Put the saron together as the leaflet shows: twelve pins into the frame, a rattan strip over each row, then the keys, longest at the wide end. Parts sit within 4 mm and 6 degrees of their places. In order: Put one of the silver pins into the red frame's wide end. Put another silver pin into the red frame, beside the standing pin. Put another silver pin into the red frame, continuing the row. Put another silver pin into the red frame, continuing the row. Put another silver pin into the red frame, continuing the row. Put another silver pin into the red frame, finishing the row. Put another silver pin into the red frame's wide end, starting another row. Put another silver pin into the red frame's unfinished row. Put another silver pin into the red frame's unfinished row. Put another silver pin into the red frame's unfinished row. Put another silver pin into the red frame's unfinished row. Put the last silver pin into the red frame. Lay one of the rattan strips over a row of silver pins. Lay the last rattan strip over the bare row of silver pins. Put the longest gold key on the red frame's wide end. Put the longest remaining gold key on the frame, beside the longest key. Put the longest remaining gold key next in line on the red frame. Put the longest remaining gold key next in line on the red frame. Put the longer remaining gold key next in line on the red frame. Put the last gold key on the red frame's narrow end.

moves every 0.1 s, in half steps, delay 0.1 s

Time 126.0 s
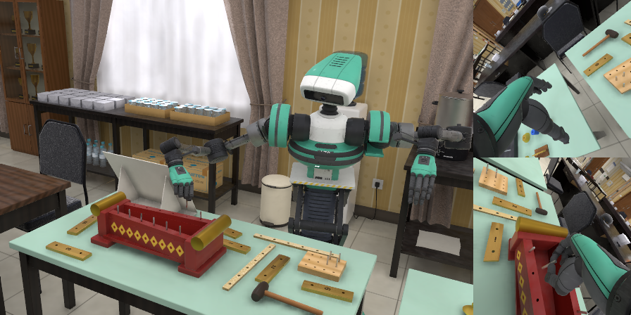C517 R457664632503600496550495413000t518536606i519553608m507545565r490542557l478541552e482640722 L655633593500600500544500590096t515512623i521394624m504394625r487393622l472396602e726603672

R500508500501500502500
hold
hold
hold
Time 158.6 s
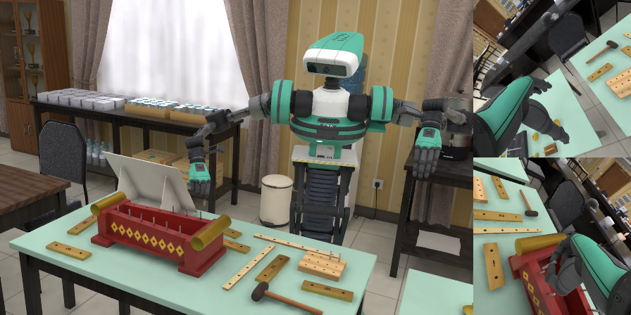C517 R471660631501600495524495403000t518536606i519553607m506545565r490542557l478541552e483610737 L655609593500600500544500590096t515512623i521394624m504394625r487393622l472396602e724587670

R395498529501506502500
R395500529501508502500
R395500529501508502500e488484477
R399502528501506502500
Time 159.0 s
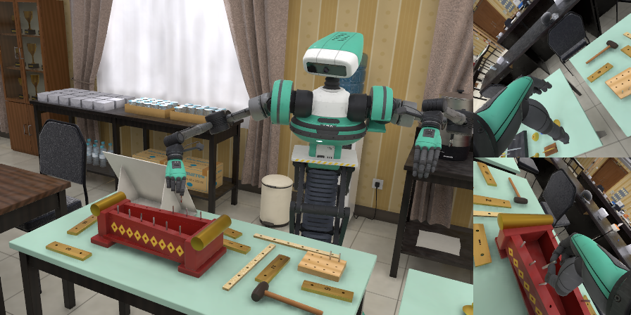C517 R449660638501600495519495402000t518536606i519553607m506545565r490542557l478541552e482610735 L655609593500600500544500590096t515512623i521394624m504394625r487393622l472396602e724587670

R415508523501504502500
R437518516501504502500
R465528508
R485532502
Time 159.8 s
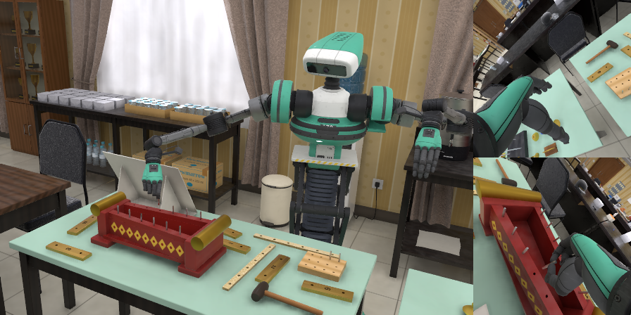C517 R428666644501600496515496401000t518536606i519553607m506545565r490542557l478541552e481610726 L655609593500600500544500590096t515512623i521394624m504394625r487393622l472396602e724587670

hold
R500500500
R501502502
R502506506
R503508508497500499500
R503508508
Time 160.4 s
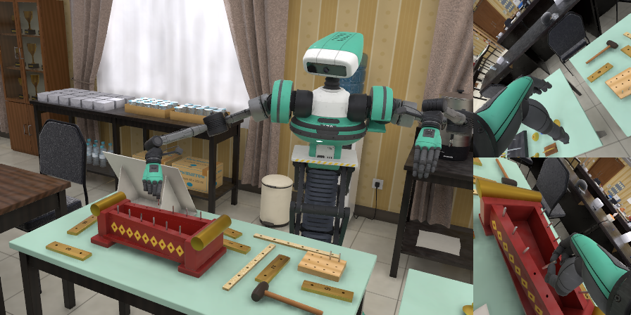C517 R429667644500600496515496401000t518536606i519553607m506545565r490542557l478541552e481610727 L655609593500600500544500590096t515512623i521394624m504394625r487393622l472396602e724587670

R500508507497500499500
R500508507
R502510506498500501500
R502510506498500501500
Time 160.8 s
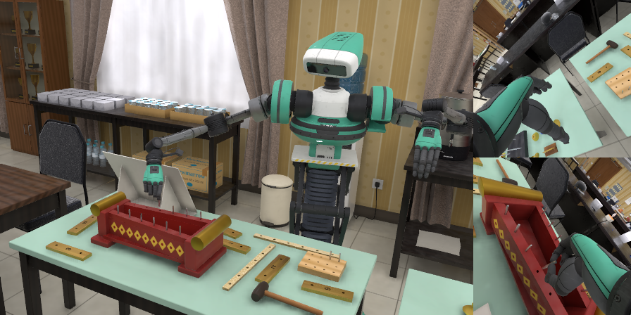C517 R429669645501600494515494401000t518536606i519553607m506545565r490542557l478541552e482612728 L655609593500600500544500590096t515512623i521394624m504394625r487393622l472396602e724587670

R502510506497500499500
R502508506497500499500
R502508506
R500508504498500501500
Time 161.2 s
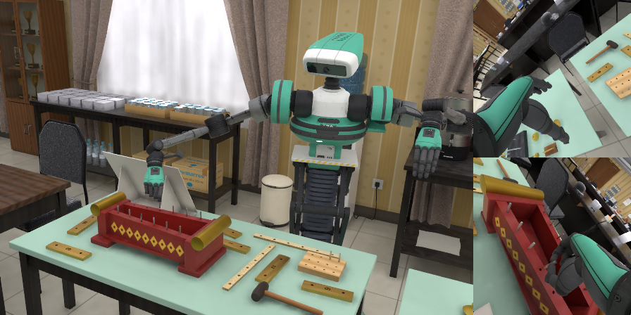C517 R429671647501600492515492401000t518536606i519553607m506545565r490542557l478541552e483613729 L655609593500600500544500590096t515512623i521394624m504394625r487393622l472396602e724587670

R500508500
R501508497
R500506496
R498506497
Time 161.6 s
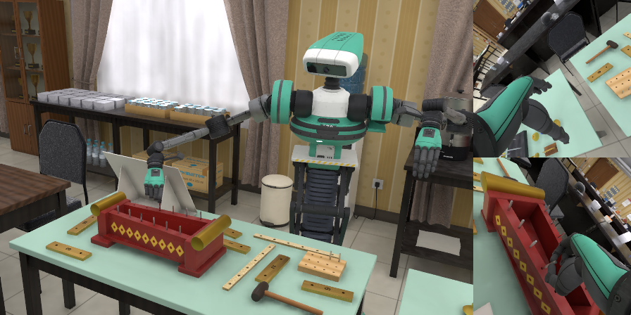C517 R429673647500600491515492402000t518536606i519553607m506545565r490542557l478541552e483614729 L655609593500600500544500590096t515512623i521394624m504394625r487393622l472396602e724587670

R499506498
R499504498
R499504498
R500506500
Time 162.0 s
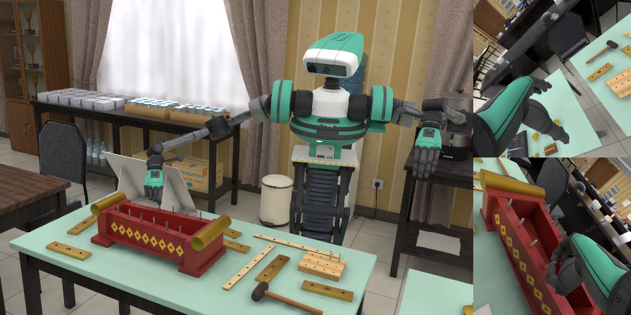C517 R429674646500600492515492401000t518536606i519553607m506545565r490542557l478541552e483615728 L655609593500600500544500590096t515512623i521394624m504394625r487393622l472396602e724587670

R501506502
R499508503
R500508500
R500510500
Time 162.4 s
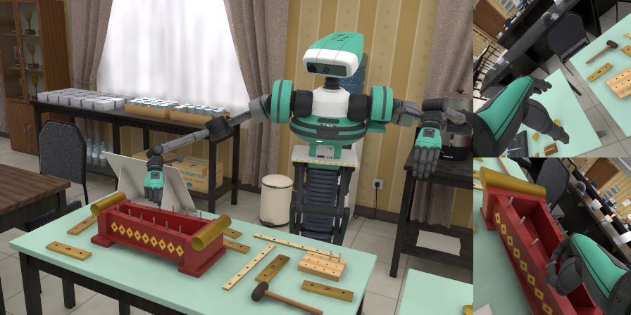C517 R429675646500600492515492401000t518536606i519553607m506545565r490542557l478541552e483615728 L655609593500600500544500590096t515512623i521394624m504394625r487393622l472396602e724587670

R500510500
R500508500
R500508500
hold
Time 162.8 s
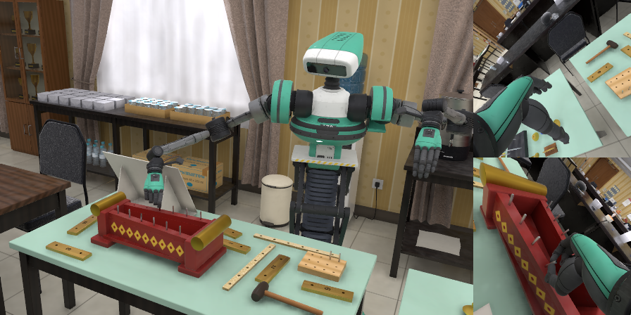C517 R429678646500600492515492401000t518536606i519553607m506545565r490542557l478541552e484616727 L655609593500600500544500590096t515512623i521394624m504394625r487393622l472396602e724587670

R500504500
hold
hold
Ri500497499
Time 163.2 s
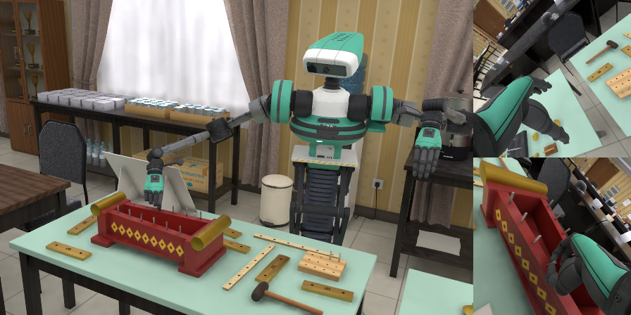C517 R429679646500600492515492401000t518536606i519553607m506545565r490542557l478541552e484617726 L655609593500600500544500590096t515512623i521394624m504394625r487393622l472396602e724587670

Rt500501499i500499499
Rt500499500i500501500
R500496500
R500482500t500498500i500502500
R504464500t500497501i500502500
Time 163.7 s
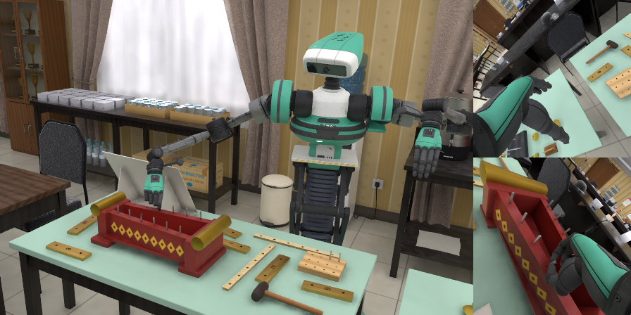C517 R429678646500600492515492401000t517535606i519554608m506545565r490542557l478541552e484616726 L655609593500600500544500590096t515512623i521394624m504394625r487393622l472396602e724587670

R524458497t500496500i499504500e494478535
R548462491t500496500i499507500m500498503r500499504l500499502e497478544
R577478484t500499500m500499505l501497503
R596490479m500500505l501498505
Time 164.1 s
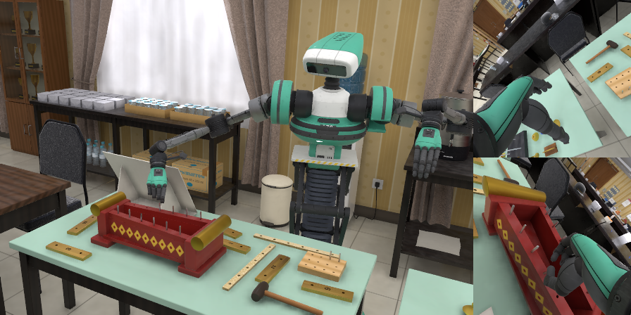C517 R434671645500600492515492401006t517531606i518558608m506544565r490542558l478541552e483613733 L655609593500600500544500590096t515512623i521394624m504394625r487393622l472396602e724587670

R606498477501498497500i500502500m500500506r500500502
R607498475m500500502r500500502l500500503
R605498476m500500502r500500502
R605498476500498500500m500500502r500500502l500500502e501492516
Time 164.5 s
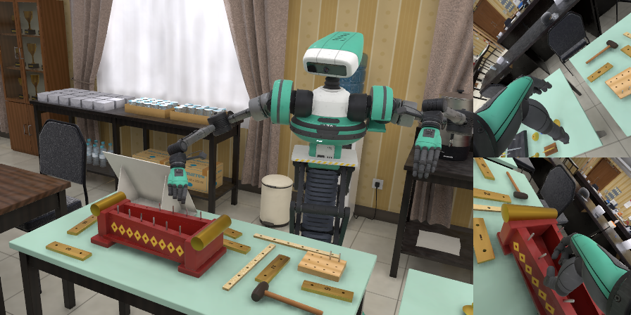C517 R455670640500600492516492402007t517531606i518563608m506543572r490541562l479539557e485613741 L655610593500600500544500590096t515512623i521394624m504394625r487393622l472396602e724587670

R605498476r500500502
R607500475502498499500r500500502
R607498475
R607498475501498497500
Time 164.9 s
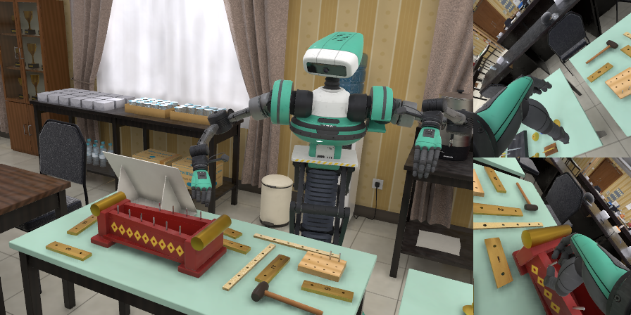C517 R478670635500600493517493402007t517531606i518563608m506543574r490541565l478539559e485611743 L655609593500600500544500590096t515512623i521394624m504394625r487393622l472396602e724587670

R607500475499498498500
R605502476499498498500
R605506476
R605512476500498500500
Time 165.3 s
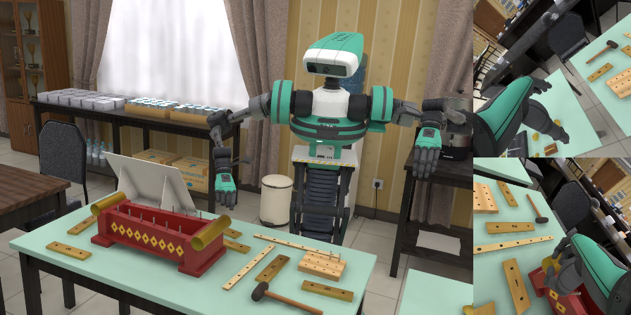C517 R501670629500600493518493402007t517531606i518563608m506543574r490541565l478539559e485613739 L655609593500600500544500590096t515512623i521394624m504394625r487393622l472396602e724587670

R604516474500498500500
R604518474
R604520474499498498500
R603522475
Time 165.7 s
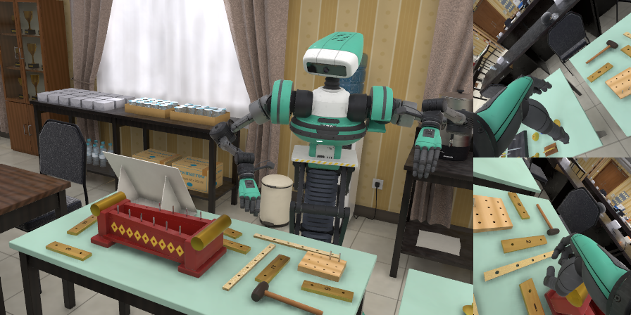C517 R523674624500600494519494402007t517531606i518563608m506543574r490541565l478539559e491626730 L655609593500600500544500590096t515512623i521394624m504394625r487393622l472396602e724587670

R603524475500498500500
R603526475
R601526476500498500500
R601526476
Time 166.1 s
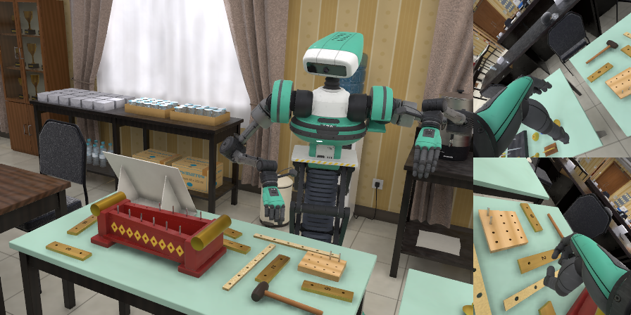C517 R545679618501600495520495402007t517531606i518563608m506543574r490541565l478539559e503639721 L655609593500600500544500590096t515512623i521394624m504394625r487393622l472396602e724587670

R601526476500498500500
R604526477
R603526475499498498500
R601526476
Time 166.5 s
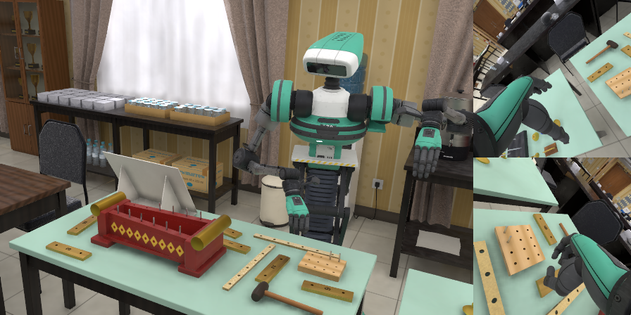C517 R567686613500600495522495402007t517531606i518563608m506543574r490541565l478539559e518648711 L655609593500600500544500590096t515512623i521394624m504394625r487393622l472396602e724587670

R595526478500498500500
R584526480
R556530488
R527530495e511500488
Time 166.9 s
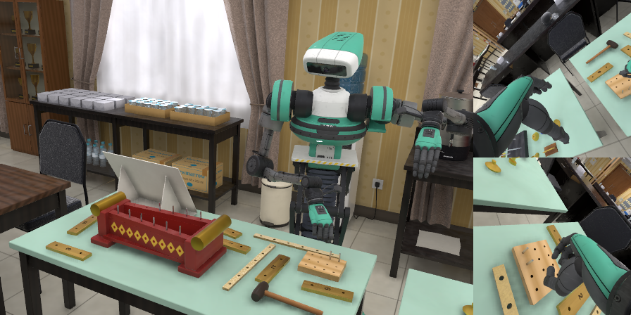C517 R587692608501600496523496403007t517531606i518563608m506543574r490541565l478539559e533652703 L655609593500600500544500590096t515512623i521394624m504394625r487393622l472396602e724587670

R507520500e493496493
Re493498497
hold
R500500500
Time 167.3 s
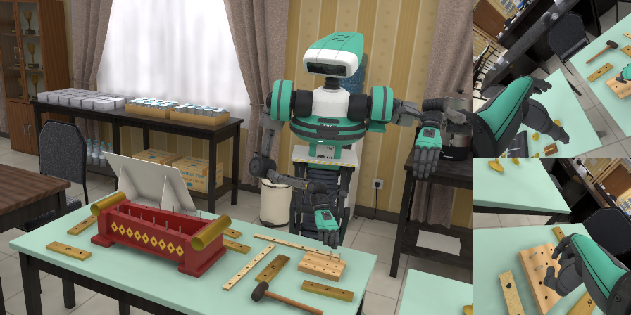C517 R591696608501600495523495403007t517531606i518563608m506543574r490541565l478539559e534651702 L655609593500600500544500590096t515512623i521394624m504394625r487393622l472396602e724587670

R501502502
R505514504502498499500
R509528506
R510534505e498498497
